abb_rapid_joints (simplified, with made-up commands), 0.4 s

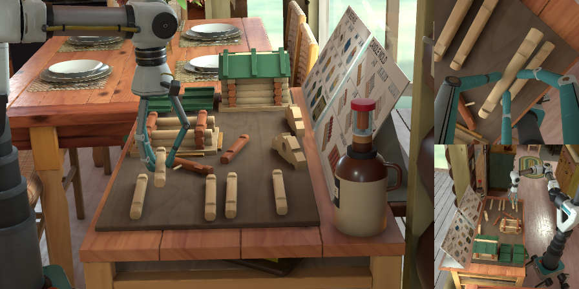R joints 71 115 -73 113 -83 82 18, 276 -542 88, 0 0 -100, -95 31 0, 31, tips 0 -15 201, 21 13 199, -22 13 200. Torso joints 312. Base. Camera -116 -1828 620, 35 87 -35, 92 -39 -4
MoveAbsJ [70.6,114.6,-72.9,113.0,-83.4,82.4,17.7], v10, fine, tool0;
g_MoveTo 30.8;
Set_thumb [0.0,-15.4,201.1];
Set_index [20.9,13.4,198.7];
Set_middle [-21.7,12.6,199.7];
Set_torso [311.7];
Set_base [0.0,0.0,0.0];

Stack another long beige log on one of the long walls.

MoveAbsJ [72.0,108.2,-67.4,117.3,-83.8,88.8,7.8], v150, fine, tool0;
g_MoveTo 16.1;
Set_thumb [0.0,-6.0,198.2];
Set_index [20.2,6.3,197.6];
Set_middle [-20.5,5.0,198.7];
Set_torso [313.2];
Set_base [-0.1,0.0,0.0];
